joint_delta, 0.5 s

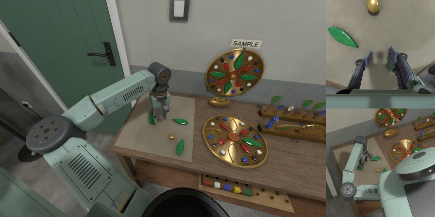R joints -86 94 80 113 82 98 107, 614 221 832, 0 0 -100, -71 70 0, 47. Torso joints 574. Base. Camera 231 34 1307, 65 29 -70, 41 -91 0

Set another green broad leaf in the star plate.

R466493505457515506630500 B500500500
